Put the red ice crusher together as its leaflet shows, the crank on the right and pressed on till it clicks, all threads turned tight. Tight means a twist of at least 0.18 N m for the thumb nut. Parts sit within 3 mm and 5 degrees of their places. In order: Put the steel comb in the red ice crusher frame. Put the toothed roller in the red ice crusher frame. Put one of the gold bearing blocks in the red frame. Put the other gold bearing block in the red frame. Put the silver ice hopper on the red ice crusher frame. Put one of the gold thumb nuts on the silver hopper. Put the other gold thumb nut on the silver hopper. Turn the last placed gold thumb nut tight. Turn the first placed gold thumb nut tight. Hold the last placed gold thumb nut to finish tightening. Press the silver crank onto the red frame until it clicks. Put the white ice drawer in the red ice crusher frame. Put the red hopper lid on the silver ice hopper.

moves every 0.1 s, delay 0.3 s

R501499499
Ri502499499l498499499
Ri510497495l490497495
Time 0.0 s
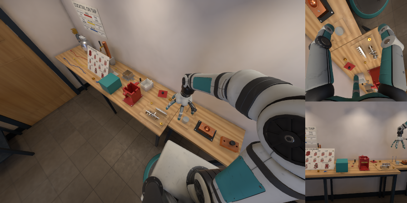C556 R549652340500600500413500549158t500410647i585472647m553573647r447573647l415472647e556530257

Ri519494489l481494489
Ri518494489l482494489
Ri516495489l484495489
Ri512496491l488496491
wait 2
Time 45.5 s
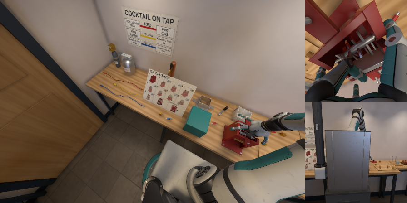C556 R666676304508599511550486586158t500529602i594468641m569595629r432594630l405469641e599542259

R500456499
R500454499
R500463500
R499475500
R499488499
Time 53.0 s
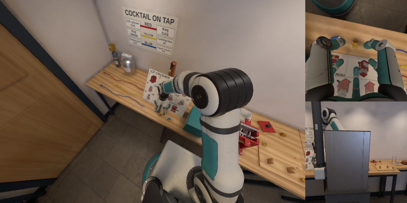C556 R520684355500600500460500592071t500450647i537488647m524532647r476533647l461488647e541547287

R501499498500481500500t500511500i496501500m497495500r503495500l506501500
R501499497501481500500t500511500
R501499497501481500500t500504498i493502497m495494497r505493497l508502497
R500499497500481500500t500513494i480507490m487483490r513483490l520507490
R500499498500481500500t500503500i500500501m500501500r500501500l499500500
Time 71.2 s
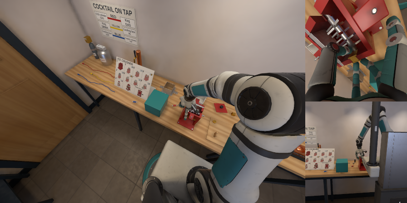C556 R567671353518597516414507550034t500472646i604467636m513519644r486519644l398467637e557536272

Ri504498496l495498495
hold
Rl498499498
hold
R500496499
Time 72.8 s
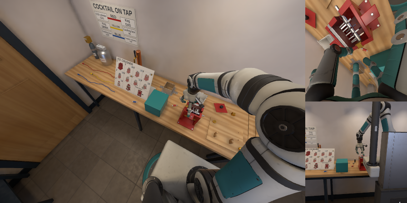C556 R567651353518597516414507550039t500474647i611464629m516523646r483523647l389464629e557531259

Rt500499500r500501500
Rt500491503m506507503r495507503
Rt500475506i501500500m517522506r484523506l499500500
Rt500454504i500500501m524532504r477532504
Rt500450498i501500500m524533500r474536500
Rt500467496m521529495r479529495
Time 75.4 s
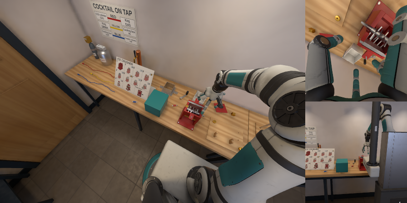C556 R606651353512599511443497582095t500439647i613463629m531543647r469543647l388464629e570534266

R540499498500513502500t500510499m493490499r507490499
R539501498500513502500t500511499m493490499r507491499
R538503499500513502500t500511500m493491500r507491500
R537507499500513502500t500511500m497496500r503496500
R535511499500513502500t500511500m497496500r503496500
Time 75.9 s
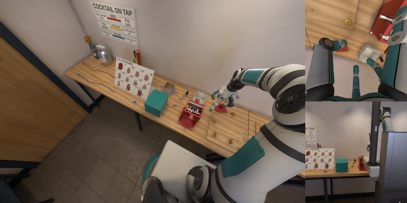C556 R627651353509599508465496593062t500453647i613463629m521529647r479529647l388464629e579538271

R534516499500513502500t500511500
R533520499500513502500t500502499m498497499r502497499
R532522499500513502500t500507497i497501502m495492497r505492497l503501503
R532522498500514502500t500502500i500500499m500499500r500499500l499500500
R532521498499514502500i501500499m501501501r499501501
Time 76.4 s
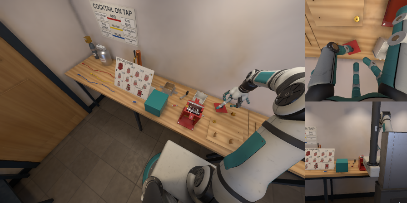C556 R647659353506600505491495599038t500471647i613463629m515521646r485521646l388464629e590547278

R531521499499513502500
R532522499500513501500t500506498i499500501m497496498r503496498l501500501
R532522499500513501500t500502500i500500501m500501500r499501500l499499499
R532522499499513501500
R531522499499513501500r498503501
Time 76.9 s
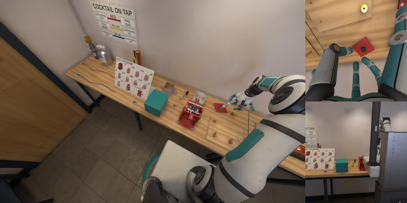C556 R662670353503600503514497599035t500473646i613463629m515520646r486520646l388464630e603559284

R528519499499512501500
R523516499500510501500
R516511499500507501500
R510507499500504500500
R505502499
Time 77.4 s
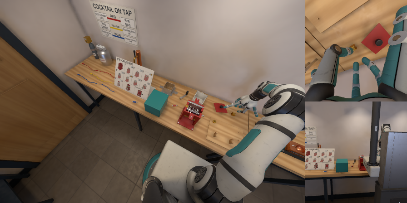C556 R680682353500600500538500593034t500475646i613463629m514520646r485520646l387463629e613575288

hold
hold
hold
R499500499500501500500
R499501499
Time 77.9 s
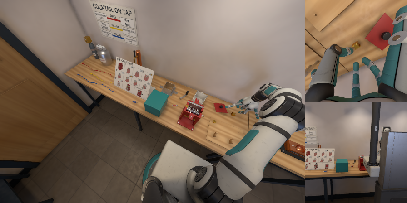C556 R683684353500600500541500591034t500475646i613464629m514520646r485520646l387463629e615578289

R499508500500500500500
R499517500500499500500
R499529500
R499535501500499500500
R499531500
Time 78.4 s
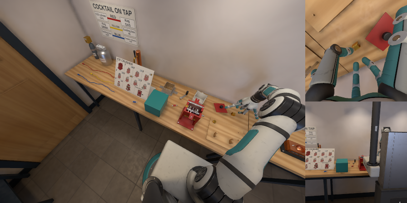C556 R682688353500600500541500591034t500475646i613464629m514520646r485520646l387463629e616581289

R499521500
R500512499
R500506499
R500502499
hold
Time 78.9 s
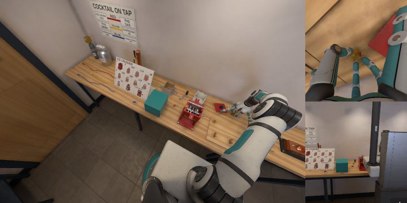C556 R682702353500600500540500591034t500475646i613464629m514520646r485520646l387463629e618589292

R499499499
hold
Rt500501500m500499500r501499500
Rt500505500m498496500r503497500
Rt500508500m496493500r505494500
Rt500510500m494492500r506492500
Rt500504498i499500501m497497498r502496498
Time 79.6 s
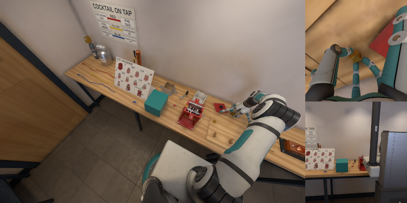C556 R682703353500600500540500591032t500476646i613464629m514519646r486519646l387463629e618589292

Rt500515490i496501504m492489492r508489492l502501502
Rt500527479i494502505m486480483r514480483l505502505
Rt500532474i494502505m484476479r516476479l507503506
Ri494502505m486475480l507502506
Rt500531475i494502505m488475481r512475481l506502505
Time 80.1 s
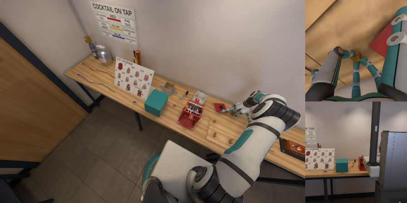C556 R682703353500600500540500591017t500483645i610464632m508514645r493514644l389464631e618590292

Ri494502505m488474481l506502505
R500495499i494502504m489474481
R499491499
R496486499500502500500r510474482
R491482498500504500500i497501502m490474480r510474481l501500501
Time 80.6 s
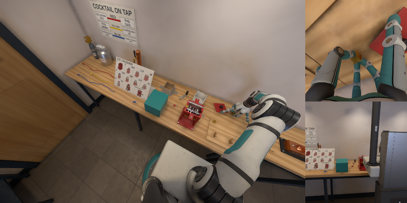C556 R682702353500600500540500591015t500484644i601467639m507514644r494514644l399467639e618589292

R481476496501510501500i495502503m490473480
R470474494502516501500
R459473492502522502500
R451473490503526503500t500532474i498500501m491473480r509473481
R447473489503528503500
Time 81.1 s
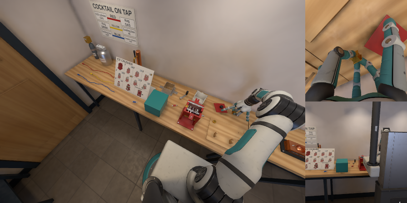C556 R675693352499600502553499585015t500484644i594469643m507514644r493514644l401468641e613576289

R445473489503529504500
R446473489502529505500i499501500m492473481r508473482
R446473489502529505500
R446474489502530505500
R445474489502530506500i497501501r507473481
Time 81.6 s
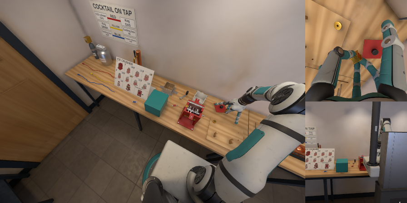C556 R647679347496600508588499548015t500484644i592470644m507514644r493514644l402468641e598553281

R445474489502529506500
R446473489502529507500m493472481r506473482
R447474489502529507500
R448476489501528507500
R454482490501524507500m494472481r505473482
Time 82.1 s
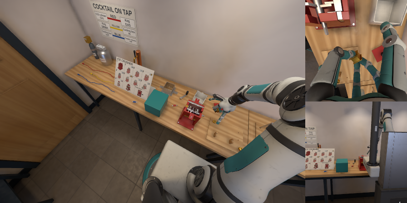C556 R618665342493599516600507495015t500484644i589471645m507514644r493514644l402468641e579537267

R463490492501520506500
R475499494500514504500
R485506496500508503500m495472482r504473482
R494508498
R499507499500501501500
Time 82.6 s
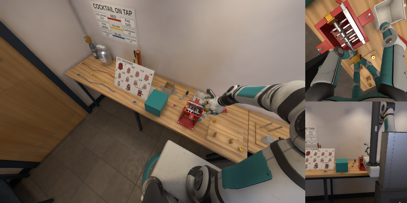C556 R595659337491598520587517454015t500484644i589471645m508514644r493514644l402468641e568531255

R500504499
Rm496472482r503472483
hold
hold
R501499499501500501500
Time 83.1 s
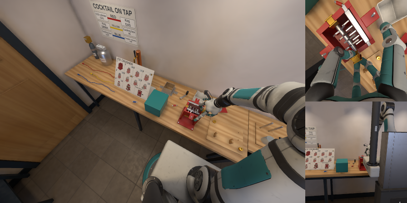C556 R594662337490597521586518453015t500484644i589471645m508513644r493514644l402468641e568531257

R502501499m497472482r502472483
R503502499501501501500
R502502499501501501500
R501502498501500501500m498472483r501472484
R500502498
R500501498
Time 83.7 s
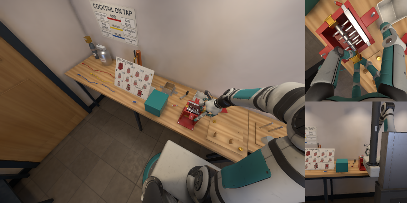C556 R595662337489597522585520452015t500484644i589471645m508513644r493514644l402468641e569531257

R499501498
R499501498499500500500m499471483r500472484
R500500499498500499500
R500500500497500498500
R499500500497500498500
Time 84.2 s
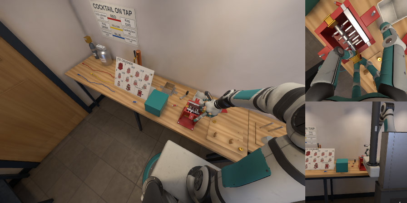C556 R594664337489597522585521452015t500484644i589471645m508513644r493513644l402468641e569532258

R498500501495499498500m500471483r499472484
R499500502492499497500
R499502502490500496500
R500503502490500495500
R500504501492500496500
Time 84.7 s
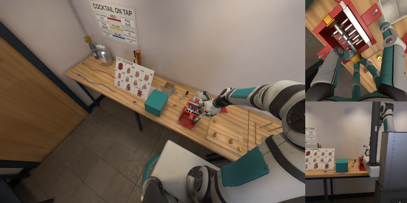C556 R594664338492599515586514452016t500484644i589471645m508513644r493513644l402468641e569533262

R500504500496500498500m501471483r498472484
R500504499499500499500
R501504498
R501505499
R501505499t500533473m502471483r497472484
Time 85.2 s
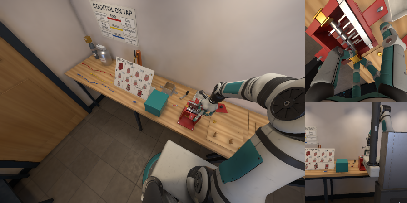C556 R594667338498600501587502451016t500483645i589471645m508513644r492513644l402468641e570535267

R500504499
R500504499
hold
R501501498
Rm503471484r496472484
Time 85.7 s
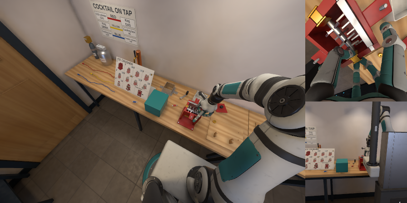C556 R594670338498600501587502451016t500483645i589471645m508513644r492513644l402468641e570536269

hold
hold
Rt500519489m498486493r501486493l499500500
Rt500501500m499500500r501500500
Rt500499500m501500500r499500500
Rm501500500r499500500
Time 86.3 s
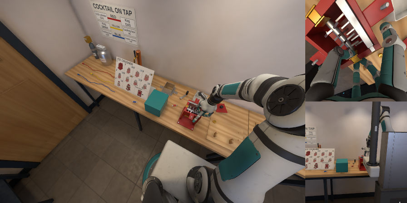C556 R594670338498600501587502451016t500483645i589471645m508513644r492513644l402468641e570536269

Rt500500499m502500500r498500500l501500501
hold
R500497499l501500501
R500494499t500501499m501500499
R500486499r499500499
R501476499l499500500
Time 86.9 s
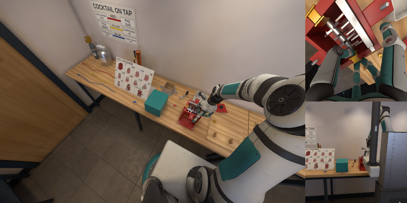C556 R594670338498600501587502451021t500480645i589471645m510515645r491515645l402468641e570536269

R501468499r500499499
R500464498t500499501i511496494m502502501r498502501l492498495
R500468499t500498502i516495491m502503502r497503502l491497493
R501476499t500497501i516495490m503503502l488496491
R501486499t500498501i513496490r498502502l491497492
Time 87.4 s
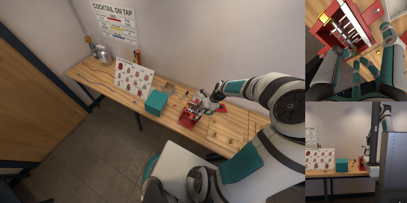C556 R594658338499600502587502451021t500481645i591471644m510515644r490515644l401468641e567532261

Ri509497493l493498494
R500498499i506498495m501501501r499501501
Rt500499500i503499497
hold
R499499501t500496500i503499497m502503500r497503500
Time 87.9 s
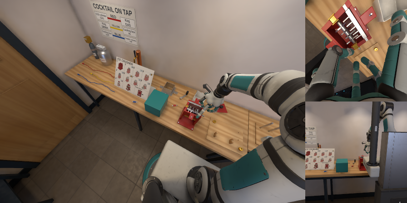C556 R594651339498600501587502451029t500478646i612464630m513518646r487518647l388464630e566531258

R497499505t500493500i502499498m504506500r495506500
R492499513t500491500m506508500r494508500
R487499522501500499500t500490500i503499497m507509500r493509500
R483500530t500489500m507509500r493509500
R481499535502499499500t500489500m507510500r493510500
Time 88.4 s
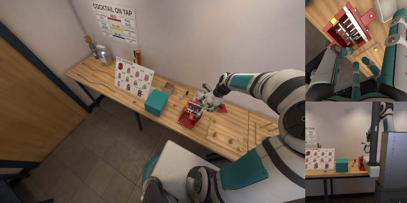C556 R592651342498600501587502451042t500471646i610464632m517523647r483523647l387464629e566532260

R479499537t500489500m507510500r493510500
R478499537502500499500t500489500i503499497m507510500r493510500
R479500537t500489500m507509500r493509500
R479499538502500499500t500489500m507509500r493509500
R478499538t500489500m507510500r493510500
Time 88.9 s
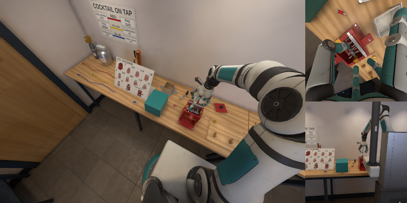C556 R582651360501600503587501451077t500453646i611464631m527537647r473537647l387464629e565536272

R478499537502500499500t500489500m507510500r493510500
R479500537503500499500t500489500m507510500r493510500
R479502537t500489500m507509500r493509500
R479506536502500500500t500492500m505507500r495507500
R480511535502500499500
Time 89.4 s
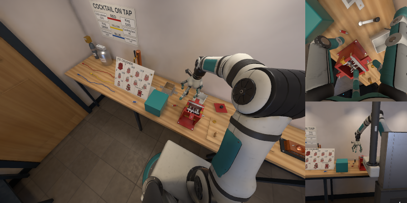C556 R570651381503600506587500451112t500436647i612464630m538552647r462552647l387464629e562544286

R481515533
R482519532502500499500
R482522531503500499500
R482523531
R482523531502499499500
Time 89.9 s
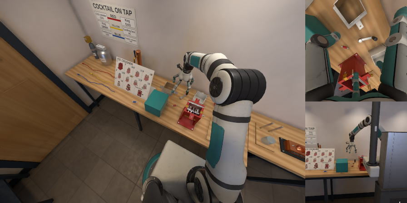C556 R560657399504600507587500451128t500428647i612464630m542558647r458558647l387464629e557558301

R482523531502499499500
R483522530503500499500
R485520527
R488515521
R491510514
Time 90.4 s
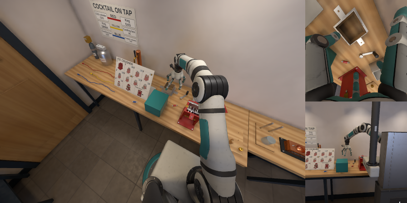C556 R550671418506599510587499451128t500428647i612464630m543558647r458558647l387464629e552578313

R495505507502500500500
R499501502
hold
hold
hold
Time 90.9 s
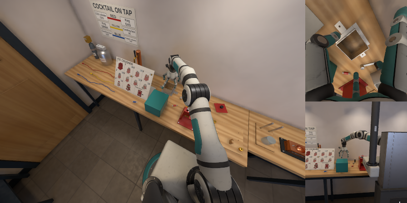C556 R545676425507599512587500451128t500428647i612464630m543558647r458558647l387464629e550591318

R501509498
R501520498500499500500
R502533497
R502538498
R501535497
